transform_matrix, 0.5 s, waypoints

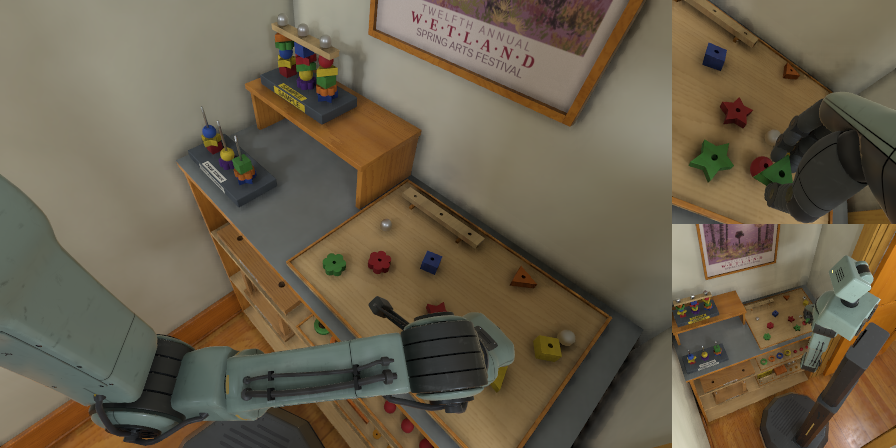R 314 -371 88, -6 3 -100, 84 -54 -7, 24, tips 20 35 148, 32 78 150, 8 77 149, -13 50 68. Base. Camera 55 -283 678, 59 25 -76, 39 -92 0
matrix: 0.539 0.840 -0.061 0.314 0.842 -0.539 0.026 -0.371 -0.011 -0.066 -0.998 0.088; gripper: 0.024; thumb: 0.020 0.035 0.148; index: 0.032 0.078 0.150; middle: 0.008 0.077 0.149; ring: -0.013 0.050 0.068
base: 0.000 0.000 0.000

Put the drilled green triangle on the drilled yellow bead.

matrix: 0.435 0.898 -0.059 0.372 0.900 -0.435 0.026 -0.262 -0.002 -0.065 -0.998 0.115; gripper: 0.009; thumb: 0.021 0.054 0.142; index: 0.030 0.067 0.146; middle: 0.008 0.067 0.145; ring: -0.013 0.052 0.067
